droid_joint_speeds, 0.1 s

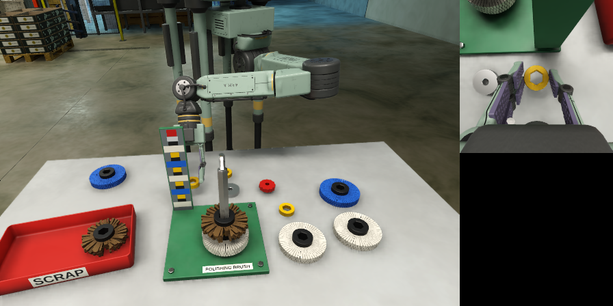R joints 4 97 92 133 115 91 76, 450 -399 69, 42 -27 -86, -55 -84 0, 40. Torso joints 615. Base. Camera 1049 -675 563, -69 47 -54, 58 82 -3

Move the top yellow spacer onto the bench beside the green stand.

[0.02, -0.12, 0.31, 0.00, 0.29, -0.12, -0.10, 0.74, -0.001, 0.000, 0.000, 0.00]
